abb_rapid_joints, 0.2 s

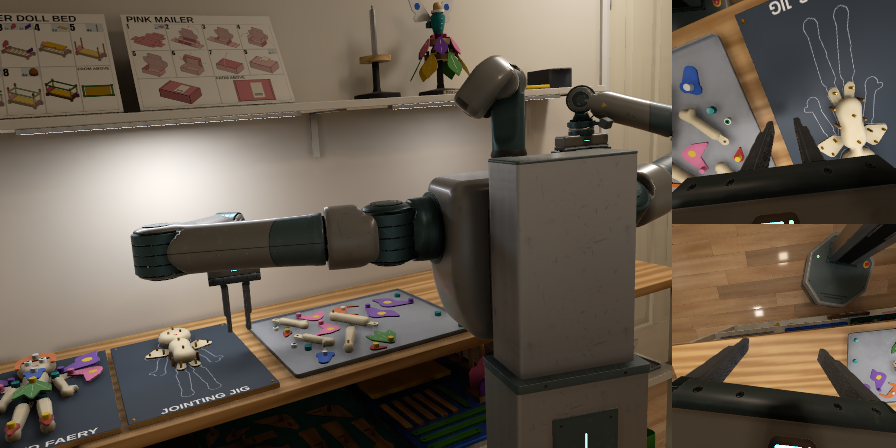R joints 128 72 -96 120 -64 109 -127, 419 -404 1112, 0 0 -100, 0 100 0, 128. L joints 90 84 -93 111 88 -87 31, 466 538 867, 0 1 -100, -7 100 1, 36. Torso joints 632. Base. Camera -920 519 1356, 97 -18 -18, -19 -98 -8
T_ROB_R: MoveAbsJ [127.7,71.6,-95.9,120.3,-63.8,109.3,-127.3], vmax, fine, tool0;
T_ROB_R: g_MoveTo 128.0;
T_ROB_L: MoveAbsJ [90.0,83.7,-93.3,111.2,88.2,-86.8,31.4], vmax, fine, tool0;
T_ROB_L: g_MoveTo 36.4;
Set_torso [632.0];
Set_base [0.0,0.0,0.0];

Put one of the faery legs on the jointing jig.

T_ROB_R: MoveAbsJ [127.6,71.7,-96.0,120.5,-63.9,109.1,-127.4], vmax, fine, tool0;
T_ROB_L: MoveAbsJ [89.1,78.5,-92.9,119.5,87.9,-86.9,39.5], vmax, fine, tool0;
Set_torso [634.0];
